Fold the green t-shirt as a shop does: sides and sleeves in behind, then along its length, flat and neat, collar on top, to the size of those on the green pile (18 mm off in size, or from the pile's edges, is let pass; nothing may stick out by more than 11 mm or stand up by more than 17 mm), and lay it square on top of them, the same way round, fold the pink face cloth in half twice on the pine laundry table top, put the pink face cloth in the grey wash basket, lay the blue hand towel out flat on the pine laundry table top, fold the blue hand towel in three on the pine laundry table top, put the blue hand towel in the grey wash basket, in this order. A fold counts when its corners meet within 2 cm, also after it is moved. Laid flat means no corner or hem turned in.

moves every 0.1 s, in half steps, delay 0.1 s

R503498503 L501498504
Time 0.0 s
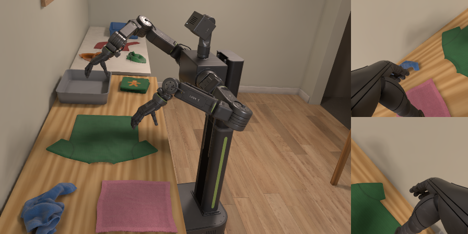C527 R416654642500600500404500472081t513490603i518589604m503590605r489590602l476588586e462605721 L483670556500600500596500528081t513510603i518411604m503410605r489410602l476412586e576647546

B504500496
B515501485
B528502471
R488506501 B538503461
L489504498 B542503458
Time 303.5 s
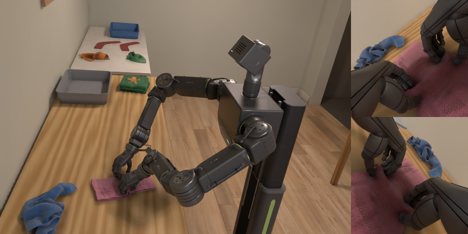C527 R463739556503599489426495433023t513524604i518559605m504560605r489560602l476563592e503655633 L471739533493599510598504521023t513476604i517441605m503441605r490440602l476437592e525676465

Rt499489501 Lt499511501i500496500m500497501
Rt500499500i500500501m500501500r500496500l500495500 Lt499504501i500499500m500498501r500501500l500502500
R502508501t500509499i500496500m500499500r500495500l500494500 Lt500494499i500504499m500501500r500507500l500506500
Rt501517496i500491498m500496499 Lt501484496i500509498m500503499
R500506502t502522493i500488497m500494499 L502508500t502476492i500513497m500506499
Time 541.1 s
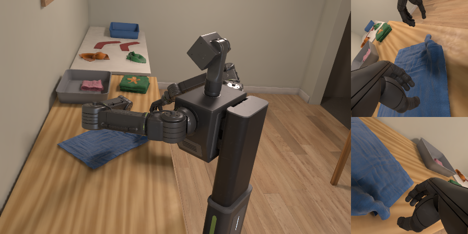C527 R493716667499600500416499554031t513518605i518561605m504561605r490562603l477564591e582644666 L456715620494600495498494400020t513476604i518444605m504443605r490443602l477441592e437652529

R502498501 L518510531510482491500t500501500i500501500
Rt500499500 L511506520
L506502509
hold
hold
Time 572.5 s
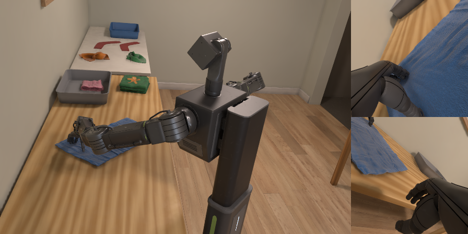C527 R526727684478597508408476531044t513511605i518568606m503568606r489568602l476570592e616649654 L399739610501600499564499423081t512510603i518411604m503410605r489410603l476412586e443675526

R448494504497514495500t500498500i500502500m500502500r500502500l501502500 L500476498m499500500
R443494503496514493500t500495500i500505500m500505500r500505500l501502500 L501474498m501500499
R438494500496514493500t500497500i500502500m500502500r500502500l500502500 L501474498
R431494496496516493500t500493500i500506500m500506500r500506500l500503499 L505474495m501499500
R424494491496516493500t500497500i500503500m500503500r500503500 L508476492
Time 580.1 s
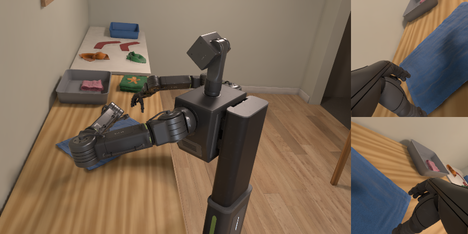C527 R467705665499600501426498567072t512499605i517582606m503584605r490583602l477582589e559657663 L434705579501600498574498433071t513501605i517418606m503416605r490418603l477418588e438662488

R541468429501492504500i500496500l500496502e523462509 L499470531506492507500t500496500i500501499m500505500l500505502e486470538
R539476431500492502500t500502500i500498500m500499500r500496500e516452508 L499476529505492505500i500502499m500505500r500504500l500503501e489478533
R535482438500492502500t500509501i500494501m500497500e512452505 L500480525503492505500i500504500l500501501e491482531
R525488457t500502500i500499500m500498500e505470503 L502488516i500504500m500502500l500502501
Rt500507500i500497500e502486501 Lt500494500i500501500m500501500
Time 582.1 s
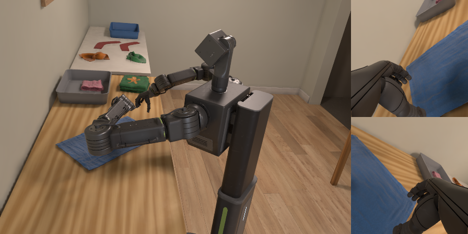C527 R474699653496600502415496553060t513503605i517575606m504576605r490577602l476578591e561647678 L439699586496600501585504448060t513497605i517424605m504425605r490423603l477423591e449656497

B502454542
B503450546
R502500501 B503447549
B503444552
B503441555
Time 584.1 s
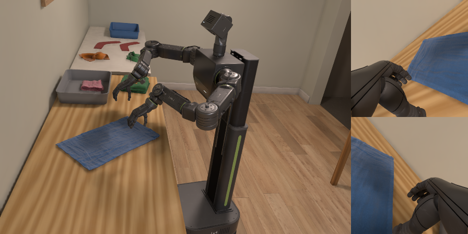C527 R442699677496600498406496467060t513503605i517575606m504576605r490577602l476578591e478647760 L472699608496600498594504534060t513497605i517425605m504425605r490423603l477423591e548656558

B504435560
B504438558
B503441555
B503443553
B503446550
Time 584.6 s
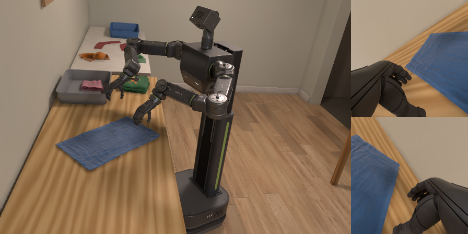C527 R432699677496600497415496447060t513503605i517575606m504576605r490577602l476578591e449647766 L477699616497600497584504554060t513497605i517424605m504425605r490423603l477423591e561656586

B503450546
B502454542
B502458539
L504500499500500502500 B502462535
B501467531
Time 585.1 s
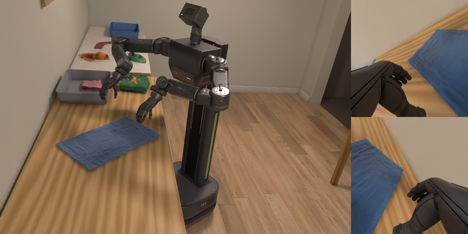C527 R425699676497600497425496434060t513503605i517575606m504576605r490577602l476578591e425647767 L479699624498600496574504567060t513497605i517425605m504425605r490423603l477423591e567656608

B501471527
B501475523
B500480518
B500485514
B500490509
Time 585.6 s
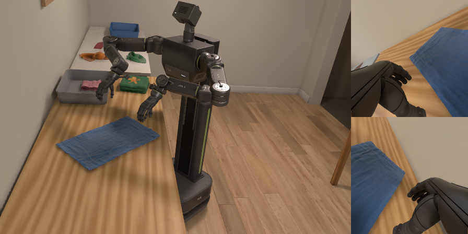C527 R421699676497600497431496427060t513503605i517575606m504576605r490577602l476578591e412647765 L479699628497600496568505573060t513497605i517425605m504425605r490423603l477423591e569656621

B500495505
hold
hold
hold
hold
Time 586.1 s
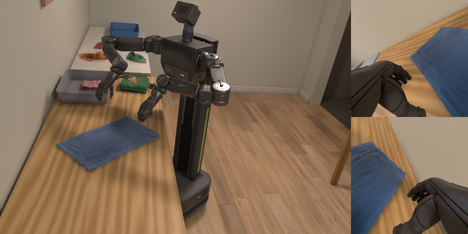C527 R421699675497600497432496426060t513503605i517575606m504576605r490577602l476578591e410647765 L480699628497600496567505574060t513497605i517425605m504425605r490423603l477423591e569656623

R500500500t500498500i500501500 L498500500
R493504489t500501500m500499500r500499500 L488504493r500501500e489494498
R488508476t500508500i500496500m500497500l500499500 L477508483t500499500i500501500m500501500l500501500e479486497
R484512467t500501500i500501500m499500500 L469512472t500496500i500502500e472480496
R481516461t500507500i500496500m500497500r500498500l500499500 L464514469500502500500t500499500m500501500r500501500e466476496
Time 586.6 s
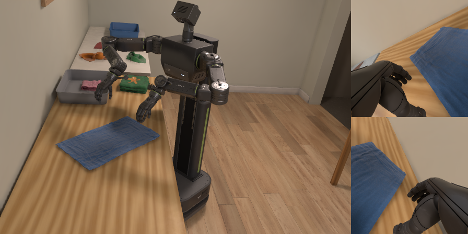C527 R419700672497600497432496426055t513506605i517574606m504574605r490576602l477576591e410648763 L477700626497600496567505574059t513496605i517425605m504425605r490424603l477423591e568655623

R480518458498502500500t500498500i500500499m500500499l500499501 L460518468t500496500i500502500m500502500e465488498
R477522456m500499500 L457520465t500491500i500505500m500504500r500502500l500501501e463500501
R476526452499502502500t500498499 L452524464499502502500t500499500i500501500m500501500e460510503
R474532451i500499500m500499500r500499500l500499500 L451530460t500501500l500502501
R473538449t500504500i500496501m500498500 L449536459t500504500m500499500r500501500
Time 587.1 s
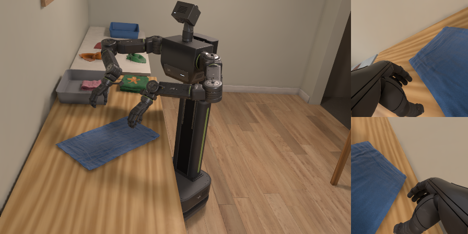C527 R414705662497600497432495427055t513506605i517574605m503573605r490574602l477575592e412650755 L467705618497600496568505573050t513490605i517429605m504428605r490426603l477424591e560653623

R473540447t500501500i500498500r500498500l500499500 L447540457t500501500i500501500m500501500r500502500l500501500
R473546447498502500500t500501500i500499500 L447544457i500501500
R473548447r500498500l500498500 L449548459i500502500m500502500l500501500
R473550449t500501500i500499500m500499500 L451550458t500495500i500503500r500501500l500501500
R474550451t500502500i500498500m500498500r500498500l500498500 L451550460499502502500t500499500i500502500m500502500r500502500l500502500
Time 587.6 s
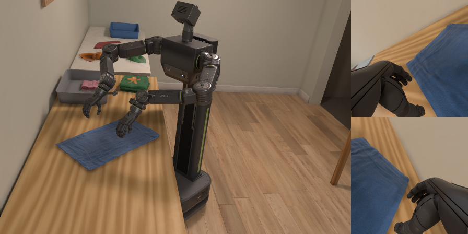C527 R407715650497600497431495428051t513507604i517571605m503571605r490572602l477573592e415655744 L455715608497600496568505573051t513492605i517429605m504429605r490428603l477426592e548658625

R475550455t500506500i500497500 L454550462t500496500i500503500e440522525
R475550457t500502500i500498500m500498500r500498500l500499500 L454550464t501489499i500507500m500505500r500502500l500502500
R479550462t500505500i500497500 L462552468t500498500i500501500m500501500
R484550469t500499500i501500500 L469550474t500503500i500498500
R489548480i500501500 L480548484
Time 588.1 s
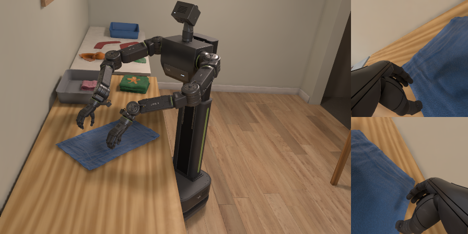C527 R401727639497600496431495428044t513512604i517568605m503569605r490570602l477571592e422661732 L444727599496600496569505572039t513485605i517434605m504432605r490430603l477429592e535663631

R496546491i500501500 L490546492
R500542498 L498546499
R502540501 L502542501
R500526502 L500528502
L502512501
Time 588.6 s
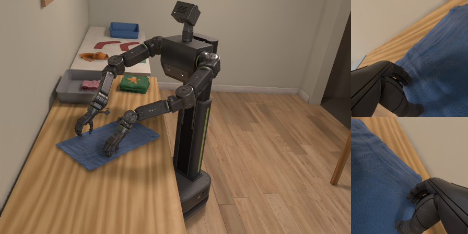C527 R400737637497600496431495428046t513511604i518569605m503569605r490569602l477571592e428667727 L442737597496600496569505572047t513490605i517431605m504431605r490430603l477429592e529669636

hold
L503498503
R503498503
hold
hold
hold
L503498503
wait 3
R500502502 L503500503
R500504502 L503504503
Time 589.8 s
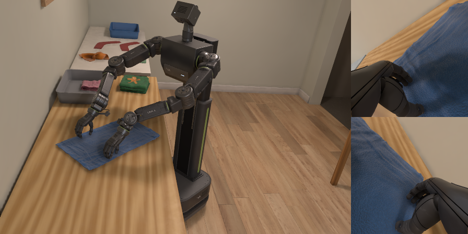C527 R400738637497600496431495428046t513510604i518569605m503569605r490569602l477571592e428668726 L442738597496600496569506572047t513490605i517431605m504431605r490430603l477429592e528670637

R502506501 L502508501
R502508501 L502508501
R502508501 L502510501
R500508502t500499500
Lt499500500
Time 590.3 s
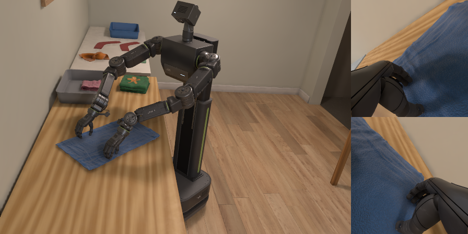C527 R400739637497600496431495428045t513511604i518569605m503569605r490569602l477571592e429669725 L442739597496600496569506572046t513490605i517431605m504431605r490430603l477429592e528670637

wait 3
Rt500498500
hold
Rt499498501 Lt500501500
L502508501
hold
hold
Rt500501500i500498500m500498500r499498500l500498500 Lt500499500i500502500m500502500r500502500l500502500
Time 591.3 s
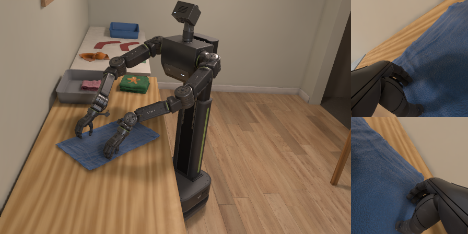C527 R400739637497600496431495428046t513510605i518569605m503569605r490569602l477571592e430669725 L442739598496600496569505572046t513490604i517431605m504431605r490430603l477429592e527671638

R503508503t500509499i500495500r499494500l500494500 L502508501t500491500i500505500r500506500l500506500
R503508505t501519496i500490499m500495499r500494500l500494500 Lt501481497i500510499m500505499
R503508505t502530492i500485497m500492498r500495500l500495500 L505508503t502471493i500514497m500508498r500505500l500504500
R503508503t503528491i500485497m500490498r500495500l500495500 L505508503500500500500t503471491i500515497m500510498r500505500l500504500
R503504503t502514496i500490498m500492499r500493500l500494500 L505506503t502484495i500510498m500508499r500506500l500506500
R506504507t500502501i500496500r500493500l500494500 L506504507t500497500i500505500r500506500l500506500
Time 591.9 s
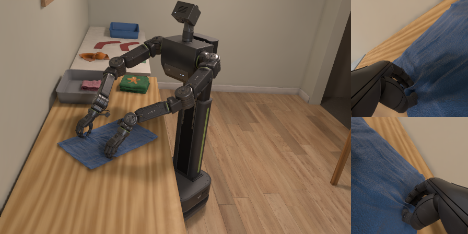C527 R400740637497600496431495428010t514536599i518555603m503561604r489562602l476564592e429669726 L442740598496600496569505572011t514465599i517445603m504439604r490437603l477436592e528671637

Rt499496503i500499501m500498501r500497500l500497500 L506506507t499505503i500501501m500502501r500503500l500503500
R506506507t499489504i500502501m500500501r500501500l501500500 L506506507t499512504i500497501m500500501r499500500l501500500
R506508507t498484504i500504501m500502501r500503500l501503500 L506508507t499516505i500495502m500499502r500498500l500498500
Rt499487503i500503501m500500501r500501500l500501500 Li500496501m500501501r500500499l500499500
R506508507t499489503m500499501 L508510506t499512503
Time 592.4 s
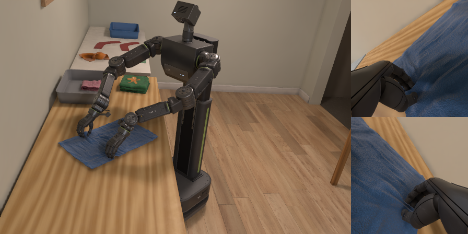C527 R401740638496600495431494428014t513530602i518555604m503558604r489558602l477559592e429669727 L443740598496600496569506572014t513470602i517445604m504442604r489442603l477440592e529671637

R505510505t500494502i500501501r500497500l500497500 Lt499507502i500500501r500503500l500503500
R505510505t500500501m500499500r500495500l500495500 L508510506t500501501i500501500r500505500l500506500
R506510507t501511497i500493499m500496499 Lt501491497i500507498m500503499
R506510507t503521492i499487496m500493498r500497500l500497500 L508510506t502481493i500513496m500506498r500504500
Rt503523489i499486495m500492497r500498500l500498500 L505510505t502478490i500514495m500507497
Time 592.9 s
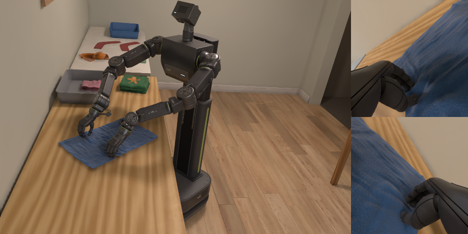C527 R402740639496600496431494428016t513529603i518556605m503558605r489554602l477556592e428669727 L443740599496600496569506572014t513470603i517445605m504443605r490446602l477445592e530671636

R505508505t502517492i500488496m500493498r500498500l500498500 L505508505t502484493m500506499l500501500
R506508507r500498500l500498500 L506508507t502486493i499511496r500502500l500502500
R506508509 L506508507t502486493m500504500
Rt502516492i499487496m501494498r500498500l500498500 L506508507t502485492i499513496m500505499r500502500l500502500
R506508507m501493498r500498500 Ll500502500
